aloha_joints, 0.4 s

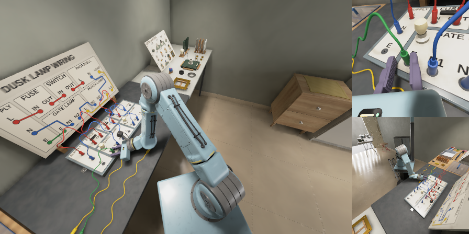R joints -20 56 18 125 106 77 -30, 396 411 45, 7 97 -22, 100 -8 -2, 27. Torso joints 493. Base. Camera 15 165 677, 63 -17 -76, -26 -97 0
[-0.348, 0.982, 0.315, 2.189, 1.845, 1.349, -0.529, 0.37, 0.493, 0.000, 0.000, 0.000]

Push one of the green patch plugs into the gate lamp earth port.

[-0.320, 0.964, 0.308, 2.205, 1.805, 1.347, -0.514, 0.37, 0.493, 0.000, 0.000, 0.000]
